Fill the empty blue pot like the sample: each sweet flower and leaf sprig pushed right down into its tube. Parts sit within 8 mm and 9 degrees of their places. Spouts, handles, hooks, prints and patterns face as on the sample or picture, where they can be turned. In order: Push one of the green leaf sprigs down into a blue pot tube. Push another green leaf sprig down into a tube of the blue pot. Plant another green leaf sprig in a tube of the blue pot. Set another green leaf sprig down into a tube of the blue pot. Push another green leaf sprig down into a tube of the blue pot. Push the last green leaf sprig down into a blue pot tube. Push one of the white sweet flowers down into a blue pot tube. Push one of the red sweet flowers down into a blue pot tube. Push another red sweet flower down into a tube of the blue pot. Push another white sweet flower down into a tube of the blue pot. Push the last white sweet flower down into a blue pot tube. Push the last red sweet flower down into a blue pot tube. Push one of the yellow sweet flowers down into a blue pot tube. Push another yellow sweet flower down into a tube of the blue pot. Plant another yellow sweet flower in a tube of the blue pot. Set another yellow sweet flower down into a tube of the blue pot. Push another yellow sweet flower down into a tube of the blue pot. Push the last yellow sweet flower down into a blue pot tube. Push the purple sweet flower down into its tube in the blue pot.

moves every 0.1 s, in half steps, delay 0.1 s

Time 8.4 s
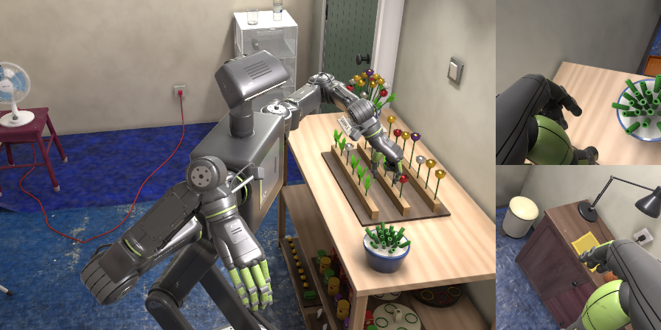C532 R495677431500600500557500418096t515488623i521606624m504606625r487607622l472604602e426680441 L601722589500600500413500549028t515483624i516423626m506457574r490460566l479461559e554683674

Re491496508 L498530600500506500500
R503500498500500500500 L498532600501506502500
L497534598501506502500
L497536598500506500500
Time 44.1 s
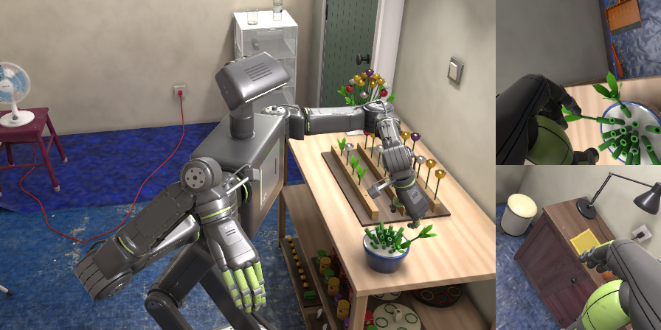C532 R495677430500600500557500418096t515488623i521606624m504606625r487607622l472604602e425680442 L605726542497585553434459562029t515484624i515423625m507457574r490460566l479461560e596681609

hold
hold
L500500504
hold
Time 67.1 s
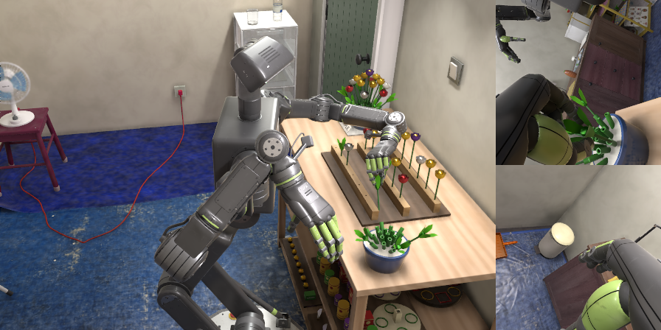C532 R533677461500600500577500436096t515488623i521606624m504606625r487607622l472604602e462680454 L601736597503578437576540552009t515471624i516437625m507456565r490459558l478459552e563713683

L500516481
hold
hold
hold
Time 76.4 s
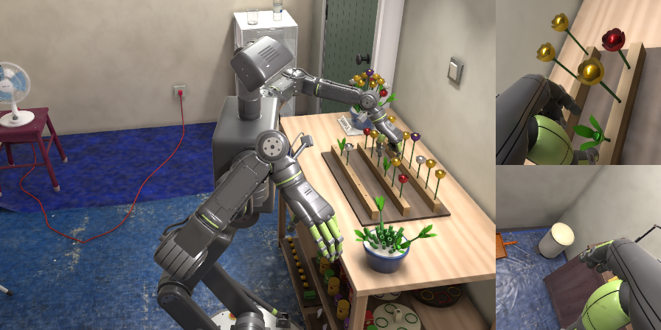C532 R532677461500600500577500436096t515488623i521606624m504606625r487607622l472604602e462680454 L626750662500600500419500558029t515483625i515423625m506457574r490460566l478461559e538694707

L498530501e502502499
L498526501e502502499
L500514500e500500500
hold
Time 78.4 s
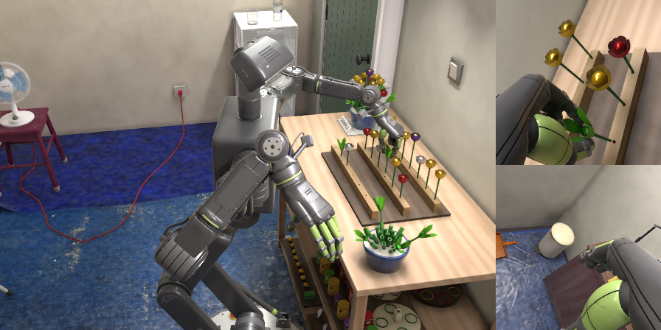C532 R532677462500600500577500436096t515488623i521606624m504606625r487607622l472604602e462680454 L626741663500600500418500558009t515471624i516437625m506456567r490460559l479460553e538691707

L510394505492494514500
L511398503491494515500t501493498m500499499r500499499
L513414475489492516500e547476478
L514438447492492517500e552482470
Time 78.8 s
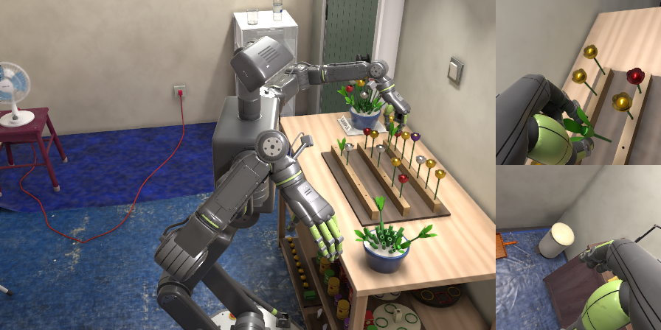C532 R532677462500600500577500436096t515488623i521606624m504606625r487607622l472604602e462680454 L627718663490599493416495554009t515470624i516437625m506456565r490459558l479459552e544688705

L514466421492492517500e558494464
L517494405492492517500e556502461
L515512399492492517500e556500458
L514518397492492517500
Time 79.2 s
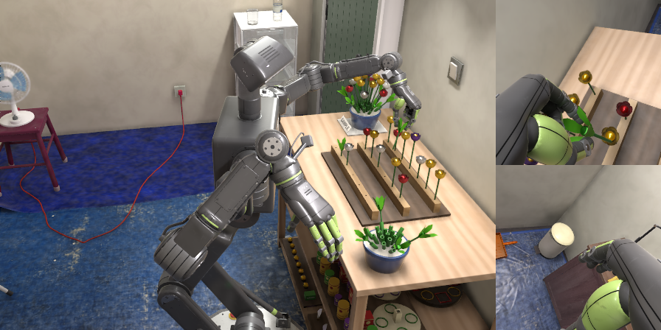C532 R533677461500600500577500436096t515488623i521606624m504606625r487607622l472604602e462680454 L630710647478597486414488550009t515470624i516437625m506455564r490458558l479459552e556686697

L513522400492494517500
L512526401492494517500
L511530404492492517500
L509532405493492516500
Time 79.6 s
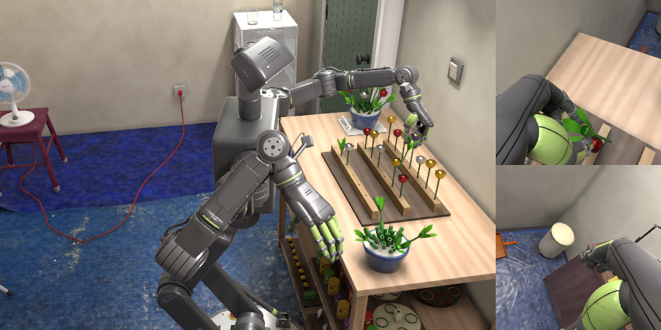C532 R533677461500600500577500436096t515488623i521606624m504606625r487607622l472604602e463680454 L633716621464591478414478546009t515470624i516437625m506455564r490458558l479459552e570688684

L507534404493494516500
L505538405492494517500e536516440
L503540406492492517500e531516441
L501542410493492516500e529520437
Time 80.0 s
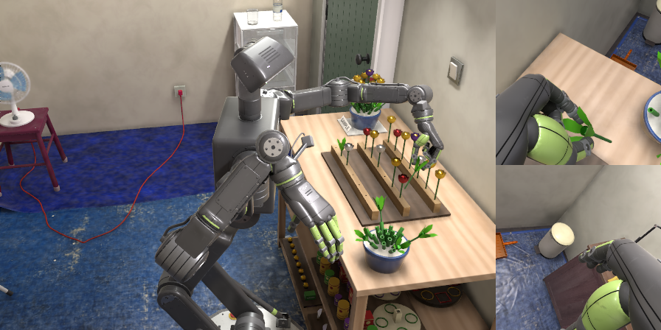C532 R533677461500600500577500436096t515488623i521606624m504606625r487607622l472604602e462680454 L634723602455585472415469543009t515470624i516437625m506455564r490458558l479459552e577691673

L494548414495494515500e525526438
L489548422494496513500e519526444
L484544444e510522466
L482532467498498501500t501495499i500507498
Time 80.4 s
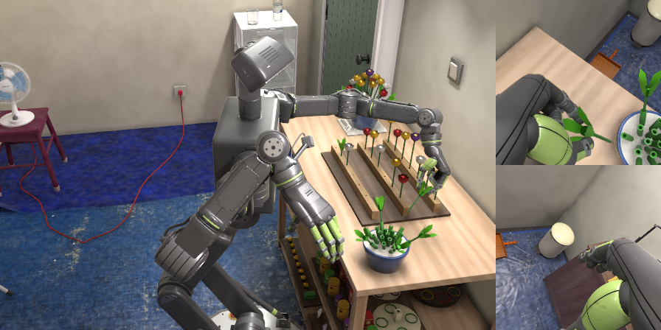C532 R533677461500600500577500436096t515488623i521606624m504606625r487607622l472604602e462680454 L634733582446577466418461541009t515470624i516437625m506455564r490458558l479459552e582696660

L487516487
hold
L499498503500500500500
hold
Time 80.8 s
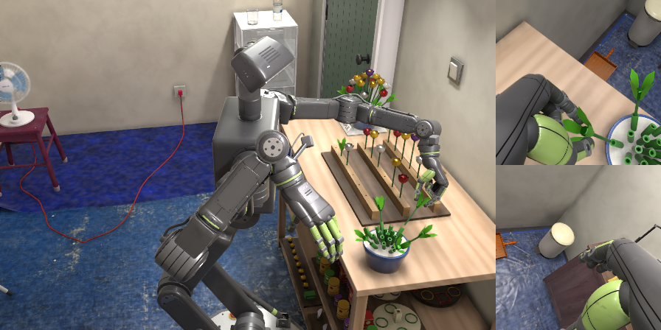C532 R533677461500600500577500436096t515488623i521606624m504606625r487607622l472604602e462680454 L631738578446577465418461541009t515470624i515437625m506455564r490458558l479459552e582698658

hold
hold
hold
L496496505
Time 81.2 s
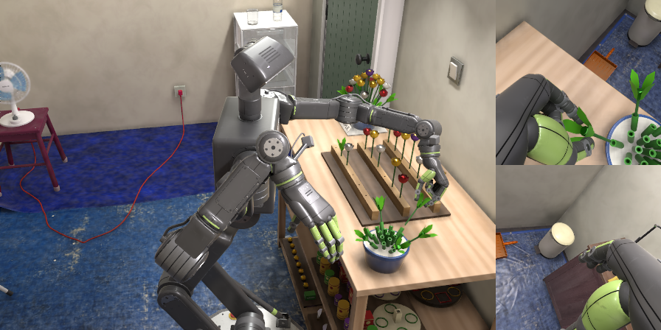C532 R533677461500600500577500436096t515488623i521606624m504606625r487607622l472604602e462680454 L632738578446577465418460541009t515470624i515437625m506455564r490458558l479459552e582698658

L497496507
hold
hold
hold
L497500499
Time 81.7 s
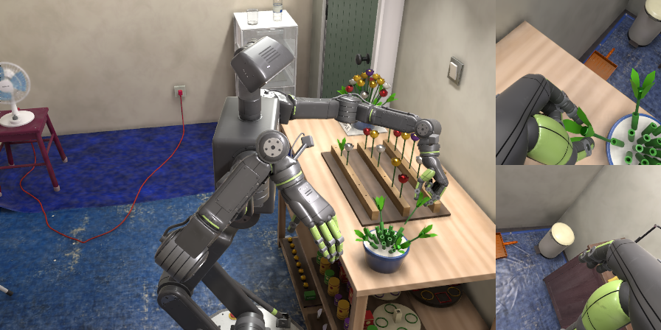C532 R533677461500600500577500436096t515488623i521606624m504606625r487607622l472604602e462680454 L631737578446577465418460541009t515470624i515437625m506455564r490458558l479459552e582698659

L496504498
L493506497
L492506498
L490508499
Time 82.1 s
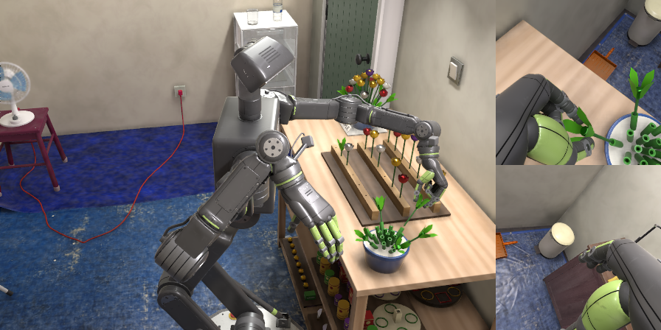C532 R533677461500600500577500436096t515488623i521606624m504606625r487607622l472604602e462680454 L631739577446577466418460541009t515470624i515437625m506455564r490458558l479459552e582699658

L490510499
hold
hold
hold
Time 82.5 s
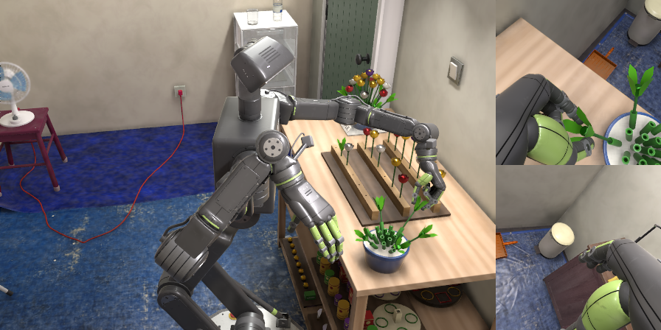C532 R533677461500600500577500436096t515488623i521606624m504606625r487607622l472604602e462680454 L630740577446577465418460541009t515470624i515437625m506455564r490458558l479459552e582700659

hold
hold
L497500499
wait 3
L493502500
L489508497
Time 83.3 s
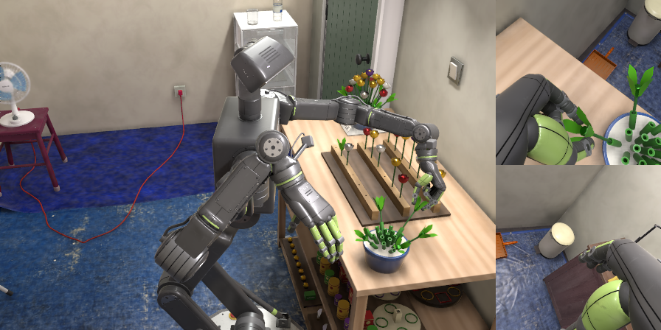C532 R533677461500600500577500436096t515488623i521606624m504606625r487607622l472604602e462680454 L629741576446577465418460541009t515470624i515437625m506455564r490458558l479459552e582700659

L487516494
L484520493
L482520490t500495499
L479522489t499495499
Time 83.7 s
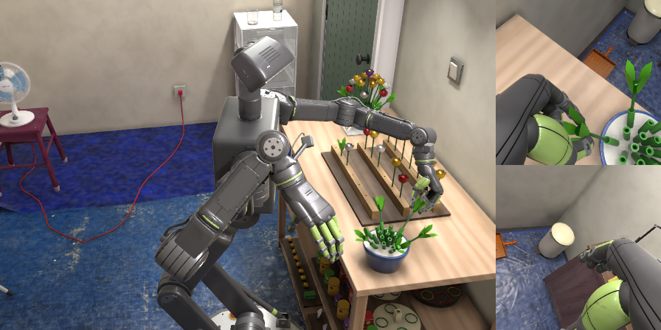C532 R533677461500600500577500436096t515488623i521606624m504606625r487607622l472604602e462680454 L627744575446577465418461541007t516469624i516439624m506455564r490458558l479459552e581702659

L477524489498500501500
L479522489
L487514494
hold
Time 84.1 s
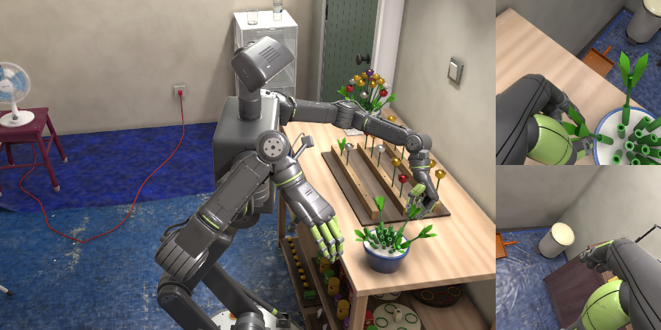C532 R533677461500600500577500436096t515488623i521606624m504606625r487607622l472604602e462680454 L624748573446577465417461540006t515469624i516440624m506455564r490458558l479459552e580705660

Lt500494499
hold
Lt500496499i500503499
L496500500t500499500i500501500
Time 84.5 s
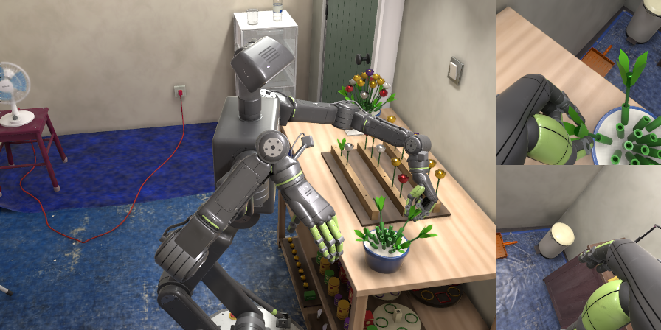C532 R533677461500600500577500436096t515488623i521606624m504606625r487607622l472604602e462680454 L624749573446577465418461540006t515469624i516440624m506455564r490458558l479459552e580705659

L497498502t500502500i500499500
L499496503t500504500i500497500
L499494503t500505500i500495500
L500492504t500512500i500486501m500500503r500501502l500501503
L503492505t500511500i499487501m500499504
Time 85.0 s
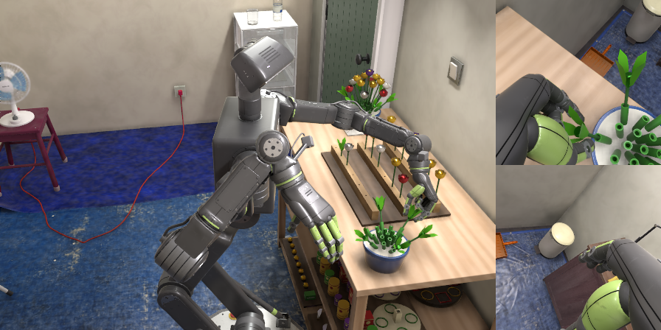C532 R533677461500600500577500436096t515488623i521606624m504606625r487607622l472604602e462680454 L624748573446576465418460541017t515476624i516433625m506455565r490458558l478459553e580705659

L503492505m500501507r500501506
L503490505i500496500m500501507l501502503
L506488506r500500504l501502503
L508486509i500499500r500500502
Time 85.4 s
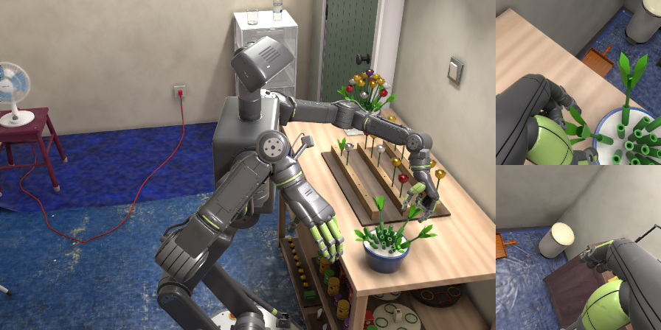C532 R533677461500600500577500436096t515488623i521606624m504606625r487607622l472604602e462680454 L625747573446576465418460541028t515483624i515423625m506456572r490460564l479461556e580704659

L516472514m500500501r500500502l500500502
L526456526499500498500
L519452554497506495500
L507456580495514489500l500499501e481480556
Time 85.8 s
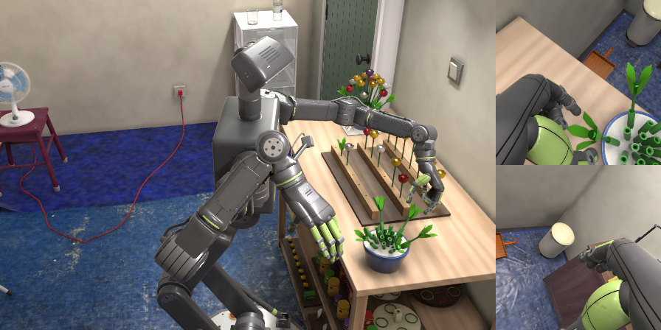C532 R533677461500600500577500436096t515488623i521606624m504606625r487607622l472604602e462680454 L629740578446577465418461542029t515484624i515423625m506456574r490460566l479462559e581701660

L491466588492520484500
L482478584489526479500
L477488580489530479500
L476490579491530477500
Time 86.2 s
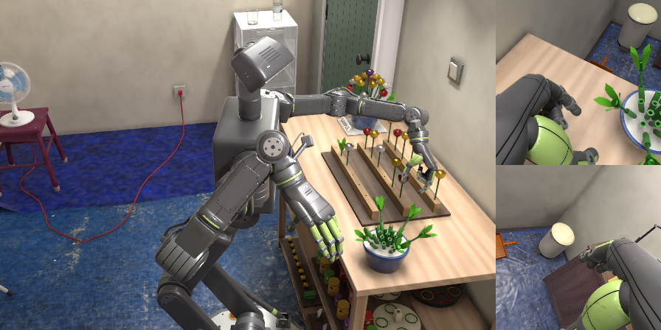C532 R533677461500600500577500436096t515488623i521606624m504606625r487607622l472604602e463680454 L628734596452582468421476557029t515484624i515423625m506456574r490460566l479461560e575700673

L473492578492530479500
R498498501 L473494578492530479500
L472496576493532481500
L470496577493532481500
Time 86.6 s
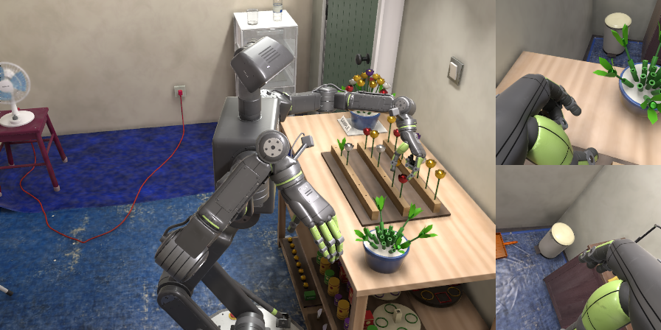C532 R533677461500600500577500436096t515488623i521606624m504606625r487607622l472604602e463680454 L622733615460588474436494577029t515484624i515423625m506456574r490460566l479461560e564702688

L471496579493532481500e459496540
L471498579494534483500e464492534
L472498576496534482500
L471500574496534482500
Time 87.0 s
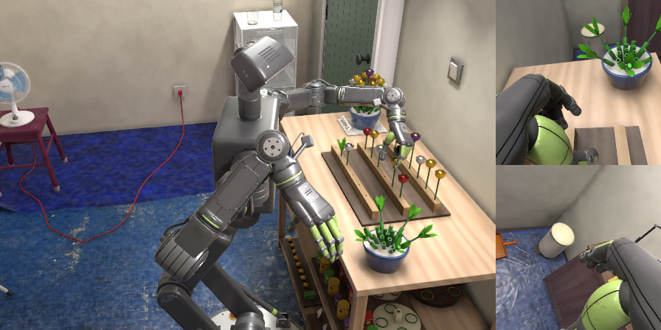C532 R533677461500600500577500436096t515488623i521606624m504606625r487607622l472604602e463680454 L616733633468592479457506590029t515484624i515423625m506456574r490460566l479461560e555701696

L469500576497534483500
L470502577497534483500
L471502574498534482500
L469502576499534484500
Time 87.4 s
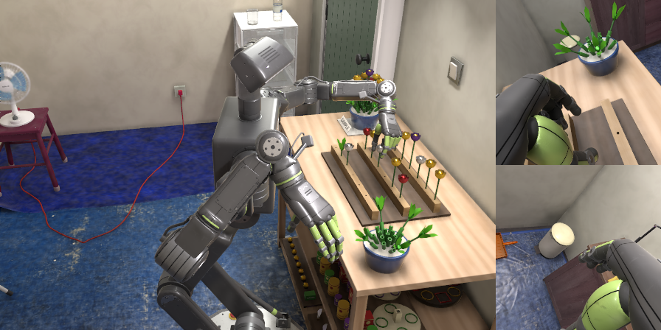C532 R533677461500600500577500436096t515488623i521606624m504606625r487607622l472604602e463680454 L610734650476596484482512598029t515484624i515423625m506456574r490460566l479461560e549700700

L469504576501536486500
L469506576501536486500
L469506576501536486500
L471506574502536485500
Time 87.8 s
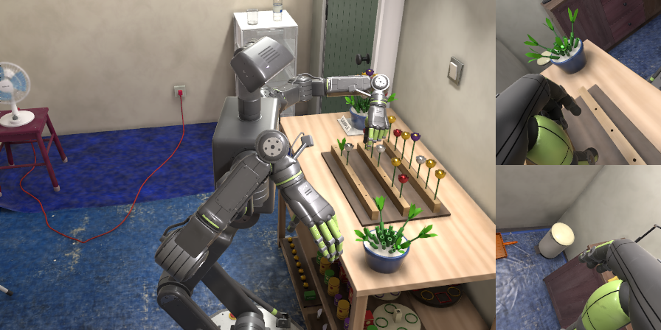C532 R533677461500600500577500436096t515488623i521606624m504606625r487607622l472604602e463680454 L604735664483598488507513599029t515484624i515423625m506456574r490460566l479461560e545698703

L470508573503536486500e483484511
L468510574504534488500
L468512574504536488500
L470516573506536487500
